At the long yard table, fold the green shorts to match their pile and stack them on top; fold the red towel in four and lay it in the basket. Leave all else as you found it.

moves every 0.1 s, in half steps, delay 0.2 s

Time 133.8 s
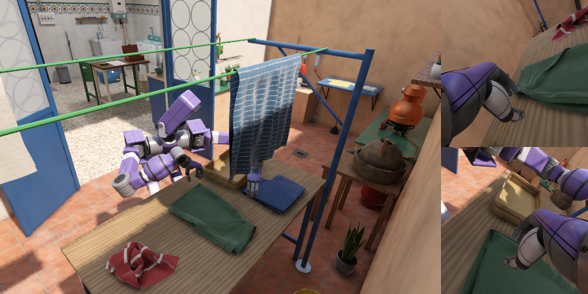C530 R470714538499600500568500573039t514520624i521574625m504574625r487575622e394695492 L548717513496596474514527595039t515480625i521426626m504426625r488426621e547694620

B514462553
B513465550
B513466548
B512468546
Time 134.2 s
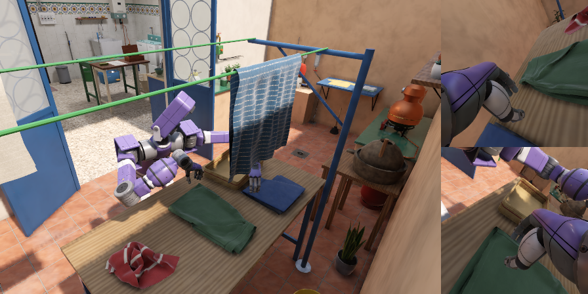C530 R470714534499600500554500584039t514520624i521574625m504574625r487575622e405695474 L551717524501596473497527596039t515480625i521426626m504426625r488426621e529694629

B511470543
B510473538
B509476533
B508479529
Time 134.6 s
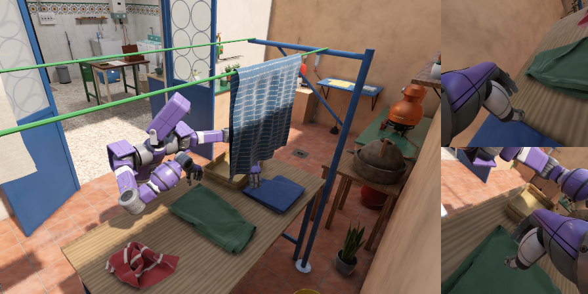C530 R471714532499600500544500590039t514520624i521574625m504574625r487575622e412695465 L552717531504596474485527595039t515480625i521426626m504426625r488426621e519694633

B506483524
B504487519
B503491513
B502495507
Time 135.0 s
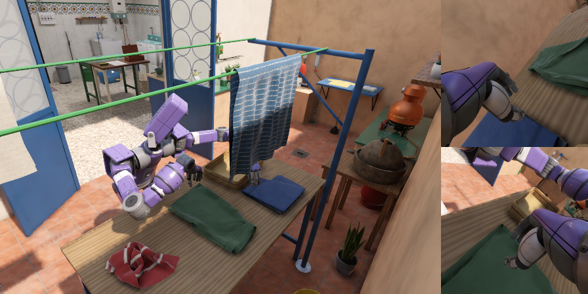C530 R471714530499600500536500593039t514520624i521574625m504574625r487575622e418695458 L552717536506596474477527594039t515480625i521426626m504426625r488426621e511694634

hold
hold
hold
R500500496500504500500 L499500498t500501500r500499500
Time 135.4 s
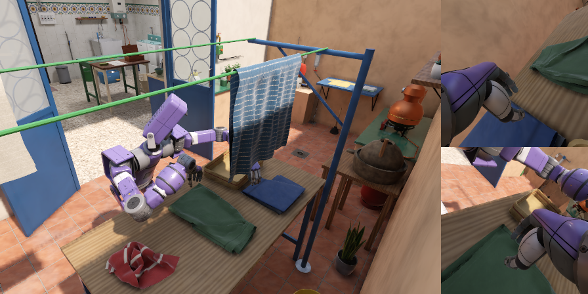C530 R471714529499600500533500594039t514520624i521574625m504574625r487575622e420695456 L552717538507596474475527593039t515480625i521426626m504426625r488426621e508694635

R500500491500508500500t501498500i500501500m500501500r500501500 L498500495t500502500i500499500m500499500
R501500482500514500500 L496500491
R502500475500522500500m500501500r500501500 L495500485502498499500i500498500m500498500r500499500
R504500465500528500500t500499500m500501500r500501500 L493500479m500499500r500499500
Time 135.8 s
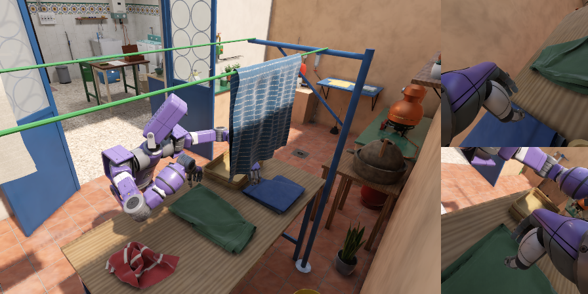C530 R471714529499600500536500593040t515520624i521574625m504575625r487575622e419695456 L552717537507596474475527593040t515481625i521426626m504426625r488425621e508694635

R506500460500532500500t500498500i500502500m500501500r500502500 L494500476503498501500t501502500m500499500r500498500
R507500457499532498500m500501500 L494500476503498501500i500499500m500499500
R509500456499532498500m500502500 L495500474503498501500i500499500m500498500r500498500
R512500455500532500500t500499500r500501500 L494500472503496501500i500499500
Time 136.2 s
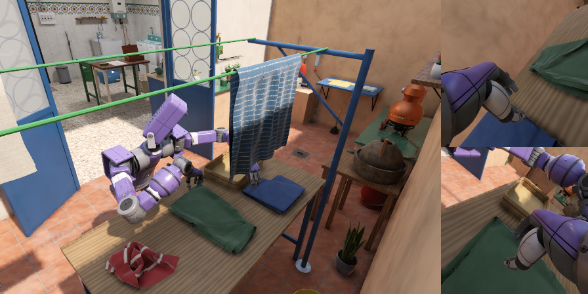C530 R472714520499600500556500583043t515518624i522576625m504576625r487577622e411694451 L551717533507597476473525593043t515482625i521424626m504424625r488423621e510695631

R516502453500532500500t500498500i499501500r500501500 L493502470503496501500t500502500i500498500r500498500
R518502452500532500500m500501500r500501500 L494502468503496501500m500499500r500499500
R520500452500532500500t500498500i500502500m500501500r500502500 L495502465504496500500t500502500i500498500m500499500r500498500
R524500447500532500500m500501500e479488492 L495502465504496500500m500499500r500499500
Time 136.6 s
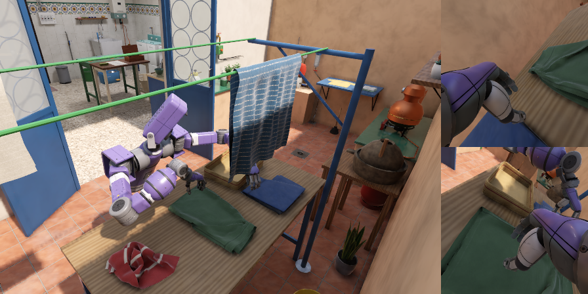C530 R475715511500600500574500567046t515516624i521577625m504578625r487578622e405694449 L549717527507597478471523593047t515484625i521422626m504422625r488422621e513695625

R526502446499532498500t500498500i500502500m500502500r500502500 L495500465503496503500t500502500i500498500m500498500r500498500
R528502446497534499500 L493500461503494503500
R531502448498532501500t500498500i500502500m500502500r500502500 L494502459505494502500t500502500i500498500m500498500r500498500
R537502446500532500500 L494502459505494502500
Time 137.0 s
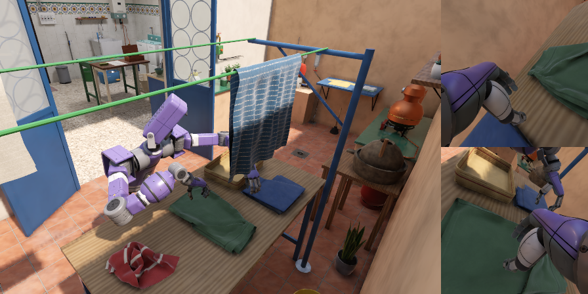C530 R481715499500600500588500547050t515514624i521579625m504579625r487580622e402692448 L548717519506598481467520592050t515486625i521421626m504421625r488420621e515695617

R541502444499532498500t500498500i500502500m500502500r500502500 L495502456504494500500t500502500i500498500m500498500r500498500
R544502443499532498500 L495502454504494500500e508490455
R548504445500532500500t500498500i500502500m500502500r500502500 L494502452505494502500
R553506443500534500500 L495504450506492504500m500499500
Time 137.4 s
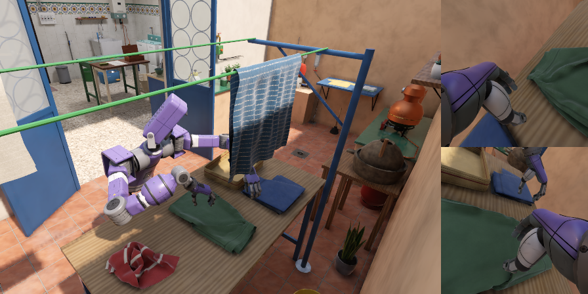C530 R488715489500600500596500527053t515513624i521581625m504581625r487582622e403692448 L547718511506599485463516592053t515487625i521419626m504419625r487418621e517695610

R556508439499532498500t500498500i500502500m500502500r500502500 L497508449506492504500t500501500i500499500m500499500r500499500
R556512439499528498500e529494511 L498510448505492502500
R558518439497526499500t500498500i500502500m500502500r500502500e533494514 L498512446505490502500t500502500m500499500r500499500
R558518439497526499500 L498514446505490502500
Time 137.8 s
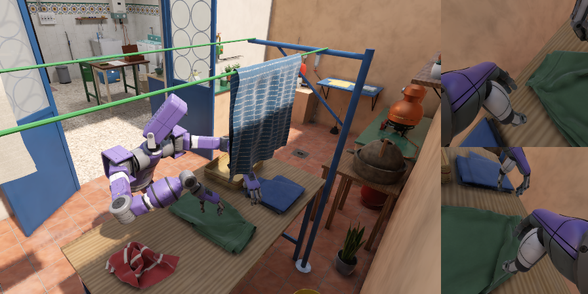C530 R499716476500600501600500504057t515511625i521583625m504583625r487583622e408692450 L546719501504599490458511590056t515488625i521418626m504418625r487417621e518693598

R558520439499524498500t500498500i500502500m500502500r500502500 L498514448505492502500i500499500m500499500r500499500
R558522439500522500500 L501516449508492503500
R557522441500520500500t500498500i500502500m500502500r500502500 L501516449506490504500m500499500r500499500
R552520446499518498500 L501516453505490502500
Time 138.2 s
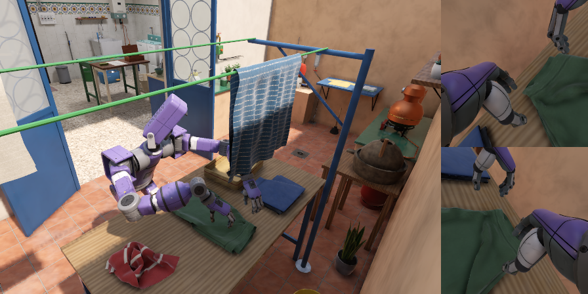C530 R513721461500600500598501482061t515509625i521585625m504585625r487586622e419691455 L546722488502600495451505587058t515490625i521417626m504417625r487416621e517692581

R543518454497516499500 L500512461504492500500
R532512468497512499500 L498508472503496501500
R520506482 L499504483501498502500
R510502493499502498500 L501502493500498500500
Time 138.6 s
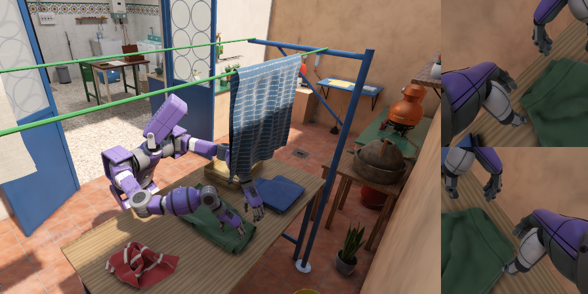C530 R522725451499600501596501471064t515507625i521586625m504587625r487587622e426691460 L546725480500600499446501584059t515490625i521417626m504416625r487416621e514692572

hold
hold
hold
hold
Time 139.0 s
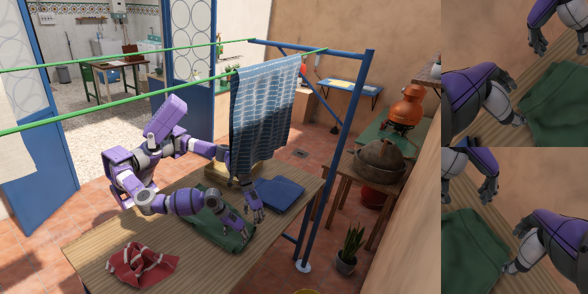C530 R525725449500600500595500468064t515507625i521586625m504587625r487587622e428691462 L546726477500600500445500583059t515490625i521417626m504416625r487416621e513692569

hold
R502504499 L502502499t500501500i500499500r500499500
R504508498501500502500t500498500i500502500m500502500r500501500 L503506497503502501500i500498500m500499500
R508514499502500504500 L503514492505504502500
R513518499502500505500t500497500i500503500m500503500r500503500 L505518487505506502500t500502500m500498500r500498500
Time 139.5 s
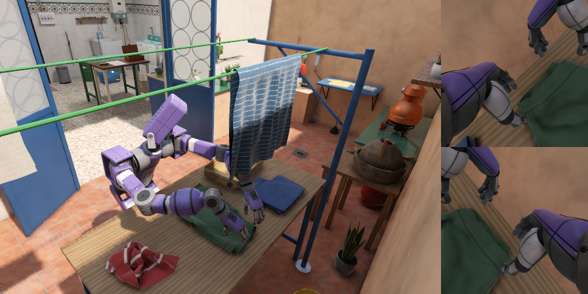C530 R525726449500600500595500468064t515507625i521587625m504587625r487587622e429691462 L546726477500600500445500584060t515490625i521416626m504416625r487415621e513692569

R514524498501500506500 L507526486506506504500
R514528498501500506500t500497500i500502500m500502500r500503500 L507528486506506504500t500502500i500498500m500498500r500498500
R513532499 L506532489503506503500
R511532500502500504500i500502500m500502500 L502532490503504501500t500501500
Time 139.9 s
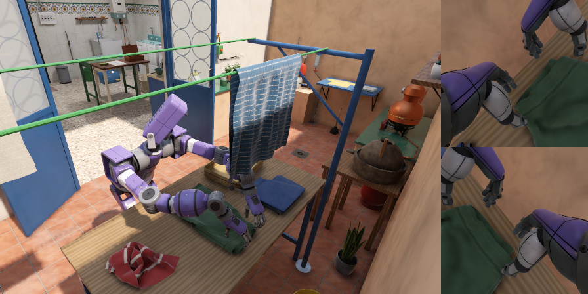C530 R527730448495600501595505468070t515504625i521590625m504590625r487590622e433692466 L547730475497600504449495586063t515492625i521415626m504414625r487413621e511692564

R504532500i500501500 L502534495m500499500
R503534501 L501532497
R499532498 L501530502500500500500
R499526498 L500526500e501506502
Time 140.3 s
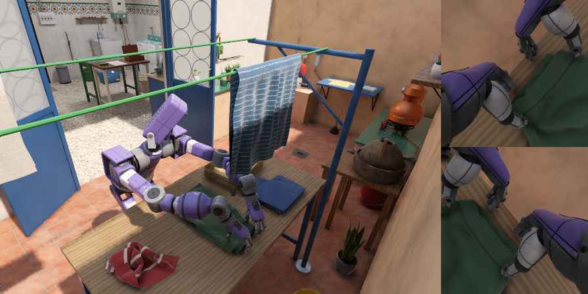C530 R529737449493600502595507468074t515503625i521591625m504591625r487591622e437694470 L548737473497600506451493587065t515493625i522413626m504413625r487413621e508695559

R499518498 L500518500
R500510500 L500508500
L500506500
hold
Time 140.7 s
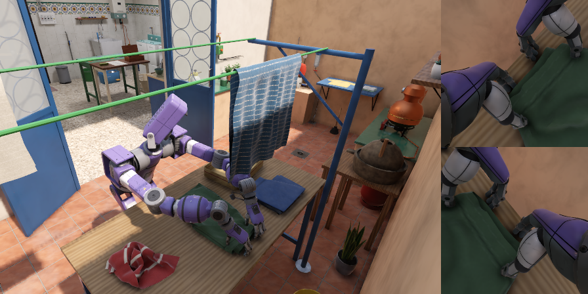C530 R529742448493600502594507468074t515503625i521591625m504592625r487591622e436697470 L548742473497600506451493587065t515493625i522413626m504413625r487413621e508697560

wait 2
R500502500 L500502500
R500504500 L500504500
R500508500 L500506500
R500508500 L500506500t500501500
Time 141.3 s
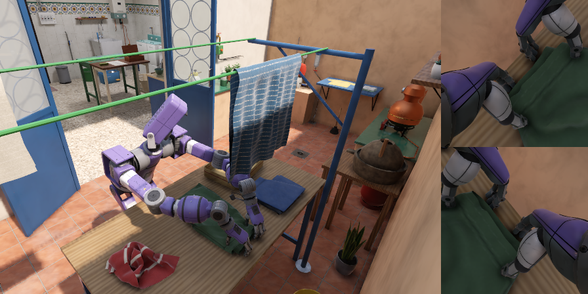C530 R529743448493600502595507468074t514503625i521591625m504592625r487591622e436697470 L548743473497600506451493587065t515493625i522413626m504413625r487413621e508697560

R500508500 L501508502
Rm501500500 L501510502i499500500
R498508501t501501500r500496500 Lt500497500i500503500m500503500r500503500
Rt501509500i500495500m500497500r500494500 Lt501492500i499505500r500505500
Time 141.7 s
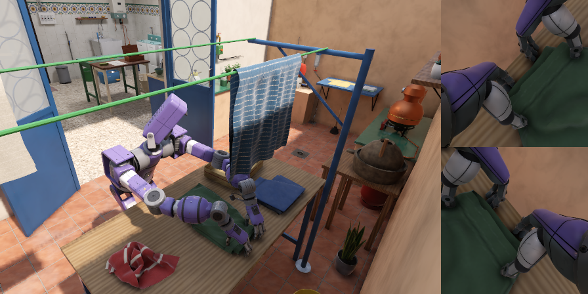C530 R529743448494600502595506468074t514503625i521591625m504591625r487591622e436698470 L548743473497600506451494587066t515494625i521413626m504413625r487413621e508697560

R500508500t501521499i499487500m500493500 Lt501479498i499512499m500507499r500505500
Rt502534496i499480500m500488500 Lt502466494i499521498m501511499r500504500
R498508501t500496500i500501500m500498501r500502500 Lt500504499i500501500m500500501r500499500
Rt499485500 Lt500517501i501492501m500496501
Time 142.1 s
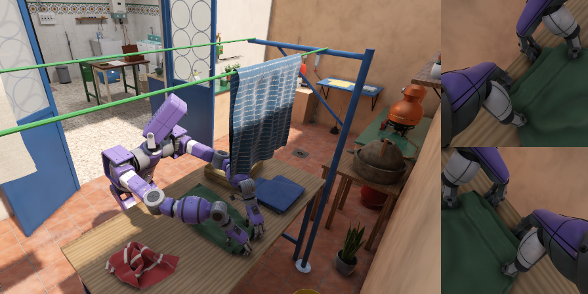C530 R529743448494600502595506468064t515510625i521587625m504590625r487586622e436698470 L548743473497600505451494587055t515486625i521416625m504416625r487417621e509698560

Rt499475500i501511499m500505500 Lt499526502i501486501r500497500
Rt500483499i501508500 L500508500t500518500i501489500m500495500
Rt500489499m500504500 Li500491500m500496500
R500510500i500504500 L500510500t500505499i500492500
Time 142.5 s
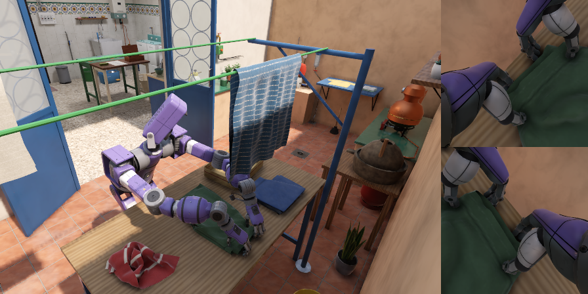C530 R529743448494600502595506468063t515508624i521587625m504585625r487588622e436698470 L548743473497600505451494587056t515490624i521420625m504418625r487416621e509698560

Rt500505500i500497500m500497500r500497500 Lt500496500i500502500m500503500r500503500
Rt500508501i500496500 Lt500494500i500504500
Rt500508501 Lt500493500m500504500
Rt500507500 Lt500494500
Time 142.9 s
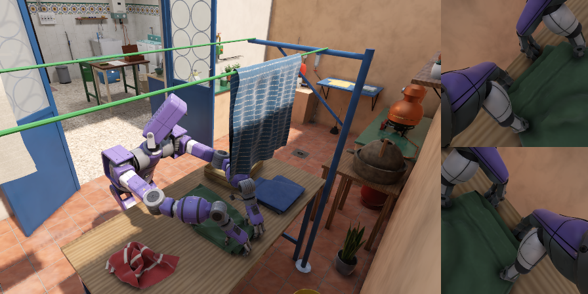C530 R529743448495600502595506468072t515500624i521588625m504587625r487587622e436698469 L548743473497600505451494587066t515497624i521416625m504416625r487417621e509698560

Rt500505500 Lt500494500
Rt500501500i500498500r500498500 Lt500492500i500505500m500502500r500505500
Rt501511500i499491500m500495500r500494500 Lt501484499i500510499m500505499r500506500
Rt501521498i499486499m500492499 Lt501482498i500513499m500506499
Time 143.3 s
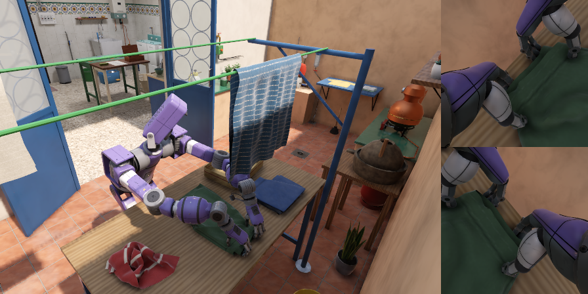C530 R529744448495600502595506468063t515507624i521587625m504584625r487585622e436698469 L548743473497600505451494587058t515491624i521416625m504419625r487418621e509698560

Rt502534494i499478498m500489498r500495500 Lt502475495i499518498m500509499r500505500
R498510501t503534491i500476496m500487498r500493500 L500510500t501480495i499515498m500509499r500506500
Rt502524493i500482497m500488499r500490500 Lt501484496i500513498m500509499r500507500
R500508500t501508498i500491499m500491500r500488500 Lt500495500i500507499m500506500r500508500
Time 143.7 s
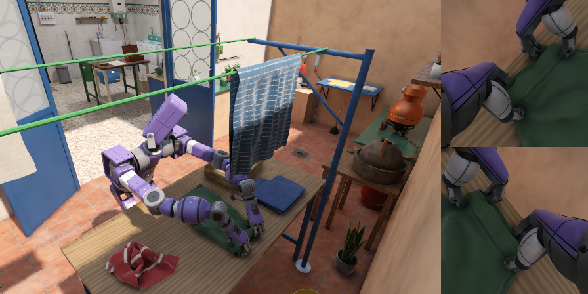C530 R529744448494600502595506468037t516524623i521575625m504577624r487579622e436698469 L548744473497600505451494587032t516473622i521427624m504425624r487424621e509698560

R500508500t499496503i500497501m500494501r500489500 L501508502t500502502i500503501r500507500
Rt499493503i500499501r500492500 Lt499505502i500501501m500503501r500506500
Rt499493503r500494500 L501510502t499506503i500500501r500505500
Rt499494503m500498501r500495500 Lt499506502r500505500
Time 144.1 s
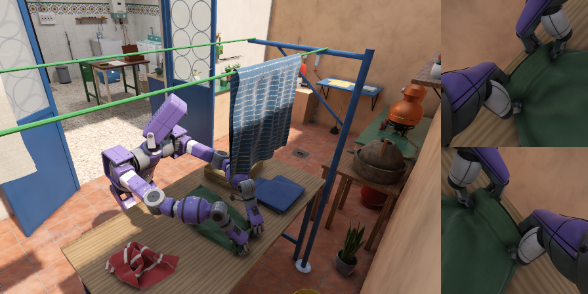C530 R529744448494600502595506468008t517541619i521562623m504565624r487567622e436698470 L548744473497600506451493587012t516462621i521437624m504433624r487433622e508698560

R497512499t499494503i500501501m500499501r500497500 Lt499506502r500502500
R497512499t499490503i500505501m500504501r500504500 Lt499508502i500496501m500498501r500497500
Rt499486502i500509501m500509500r501510499 Lt499511502i500493501m500495501r500492500
R499510498t499485502i500510501m500510500r501510499 Lt499511502i500493501m500494501r500491500
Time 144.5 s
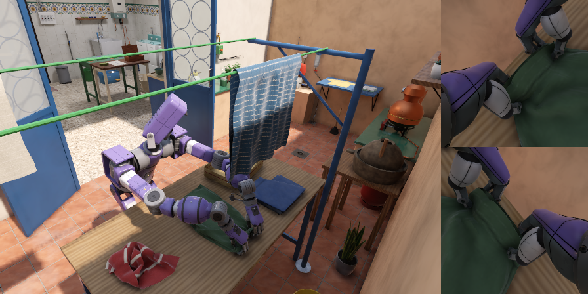C530 R529744449494600502595506468011t516537622i521562624m504563625r487561622e436698470 L548744473497600506451494587014t516465622i521437624m504435625r487438622e508698560

Rt499485502i500509501m500508500r500508500 Lt500511502i500493501m500494500
Rt499487502i500507501r500504500 L503510501t500510502i500493501
Rt499489501i500507500m500501500 Lt500509502
Rt499491501 Lt500508501i500494500
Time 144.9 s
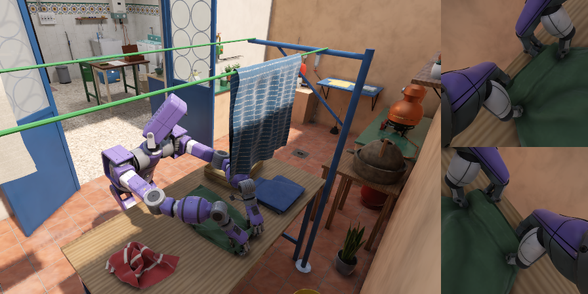C530 R529744448494600502595507468032t515524624i521570625m504573625r488572622e436698470 L548744473497600506451494587028t515474623i521432625m504430625r487429622e508698560

Rt500502500i500499500m500495500r500496500 L501512502t500501500i500499500m500501500r500504500
Rt501513498i500493499m500497499r500495500 Lt501489498i500506499m500503499r500506500
R497510499t503528493i500485497m500494498r500495500 L501510502t502477494i500513497m500506498
Rt504540485i500478494m500492497 Lt504465487i500520494m500509497
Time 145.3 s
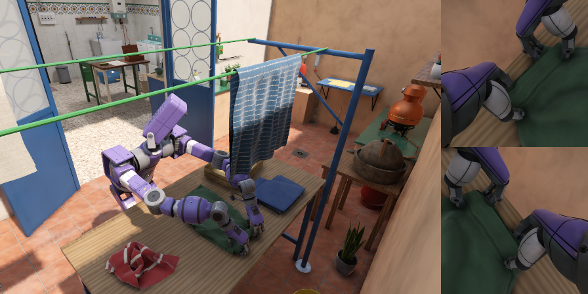C530 R529744448494600502595507468038t515520624i521573625m504571625r488572622e436698470 L548743473497600506451493587034t515477624i521429625m504428625r487430622e508698560

Rt504535485i499481494m500491497r500497500 Lt504465484i499519493m500510497
R502506499t503522489i499485495m500491498r500496500 Lt503475488i499515495m500508498r500503500
R500508500t502516493i499486496r500495500 L503508501t502480491
Rt502512496i500487497m500496500r500495500 L503510501t502484493i500514496m500504500r500504500
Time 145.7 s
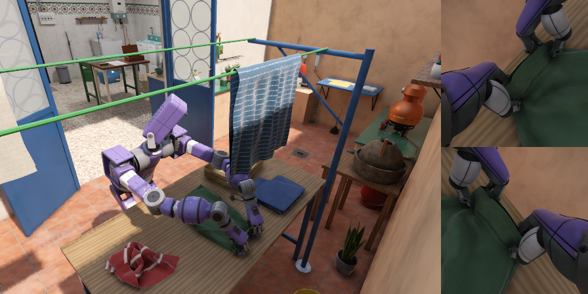C530 R529744448494600502595507468004t516544618i521561623m504565623r488568622e436698470 L548744473497600506451493587004t517457619i521439623m504436622r487434622e508698560

R499510498t501507498i500490498r500495500 Lt501488495i500512497r500504500
Rt500503500i500493498m501498500r500495500 Lt500494498i500509498m500502501r500504500
Rt500506499i500491498m501497500 Lt501491497i500511497m501503500
Rt500505499i500492498 Lr500503500
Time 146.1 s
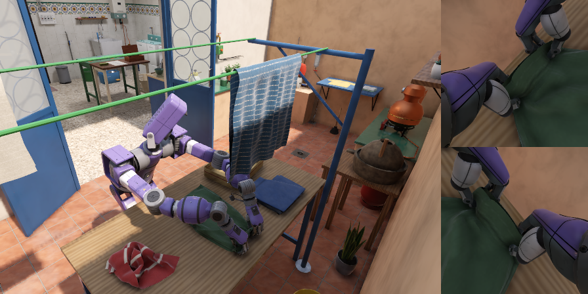C530 R529744449494600502595506468003t516544620i521561624m504562623r488563622e436698470 L547744473497600506451494587003t517456620i521439624m504438623r487438622e508698560

Rt502515493i499486495m500495498 Lt502480491i499517494m500506498
Rt503526486i499479492m500491497r500498500 Lt503474486i499521492m500509497
Rt503527485i499479491 Lt503473485i499522491
Rm500491497 Lt503472484m501509496r500501500
Rt503527484i498478490m500490496r500497499 Li496522490m500509496r500502500
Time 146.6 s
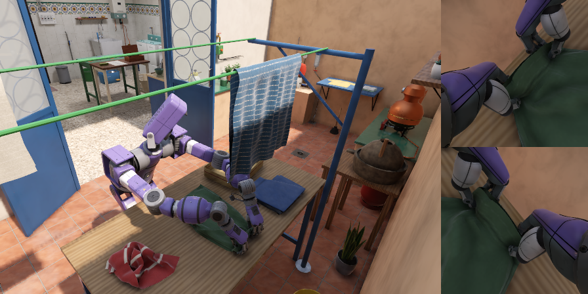C530 R529744449494600502595506468002t517544620i521560625m504561624r487560622e436698470 L548744473497600506451494587002t517456621i521439625m504440624r487442622e508698560

R499510498t503528484i498477490 Lt503472484i493521491m500510496
Rm501490496
Ri492479491r500498500 Lm501511496
Ri498476489 Lt505472484i495523490r500501500
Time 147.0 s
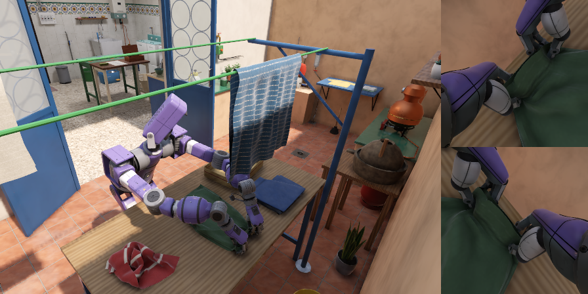C530 R529743448494600502595506468000t518546620i527559625m503558623r487557622e436698469 L548744473497600506451494587000t518455621i529442624m504440624r487444622e508698560

L503510503i497524490
hold
R500512500t503526485m501491496r500498499 Lt505471483m500512495r500501500
Ri498475489 Li499525489
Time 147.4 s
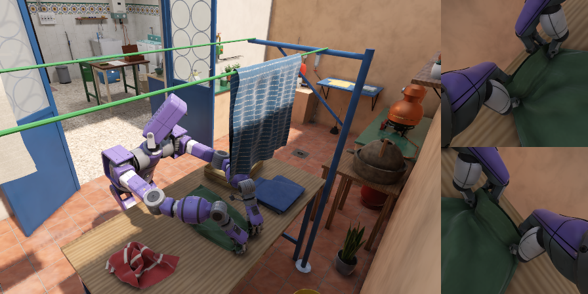C530 R529743448494600502595506468000t517546620i521561625m504558624r487557622e436698470 L547744473497600506451494587000t515454621i524440625m504440625r487445622e508698560

Li500526489m501512495r500501500
hold
hold
Ri500474489 L503512503m501512495r500501500
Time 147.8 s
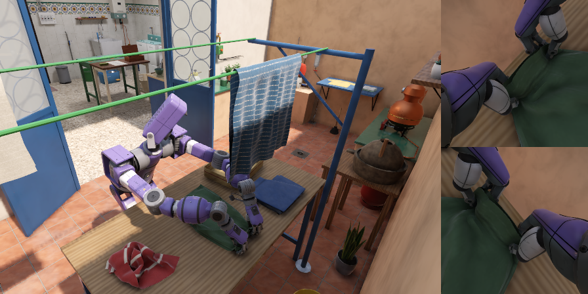C530 R529743449494600502595506468000t517546620i520561625m504558624r487556622e436698470 L547743473497600505451494587000t514455621i521440626m503440625r487446622e508698560

R499508498500500500500 L503510503500500500500
R497504499498500496500 L502504504497500499500
R494494501497500493500t504527485 L499494507494500496500
R490478502493500485500m501490496 L496480511488498492500
R487464506493500479500t504527484r501498500 L492464512480498489500i499526488
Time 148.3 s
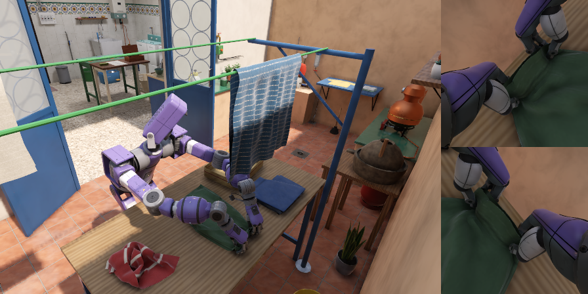C530 R529743449496600501595504468000t516546620i520561626m504558624r487556622e433699467 L547743473498600504451496587000t514455621i521440626m503441625r487446622e510698563

R484454509493502475500t504527484i500473488r501497500 L489454514476498487500t506470483
R483454510493502475500 L487452515476498487500
R481454511491500475500m501489495 L485452516476498487500
R480454514491500475500r500498499 L483452516477500488500t507470482i500527488m502512494r500501500
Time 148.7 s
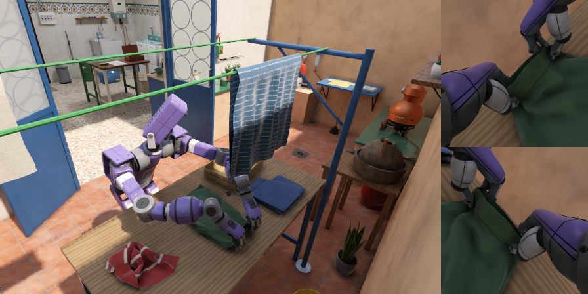C530 R527736450510599497594490468000t517547620i520562626m503558624r488556622e425700460 L546737475505599492450510586000t514454621i520440626m503441625r487447622e514699572

R479452516494500476500i498472488e454498475 L482454519480500489500m502513494e510496550
R477454517495500478500 L480456520480498489500e508496547
R475456518493498479500t503527484 L478456519480498489500
R475460518494498481500t503528483m501489495 L476462520482500490500
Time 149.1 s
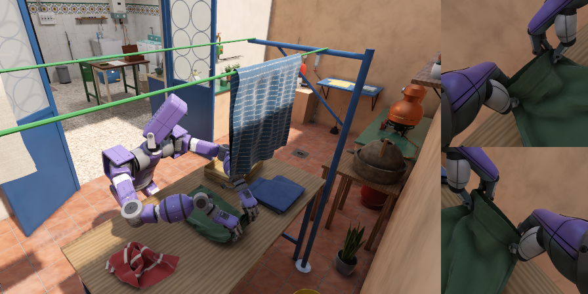C530 R524726453527596491591471469000t517547620i522562626m503558624r488554622e415701454 L543726478515596475452529583000t514454621i520439626m503441625r487447622e517699584

R475460518494500481500 L477460522482500490500
R474462521494500481500 L475460522484500490500
R472464521494500483500r500498500 L473462523485498491500i499528487
R472466520496500486500 L475466522486498493500
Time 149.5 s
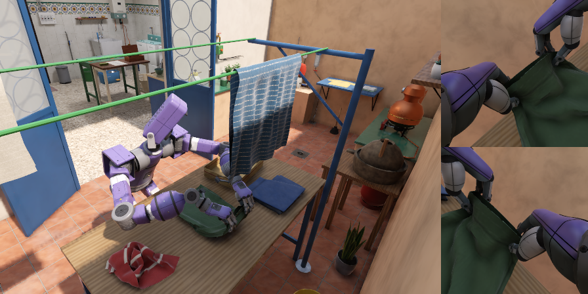C530 R518716457543589485584454472000t517547620i522561626m503558625r487554622e405703450 L537716482523589461454546576000t514454621i520439626m503441625r487448622e517700594

R475470518497500488500 L476472520489500494500
R481478515498500490500 L481478515493500494500
R487486510 L487486510497500497500
R494492505499500498500 L494492505497500499500
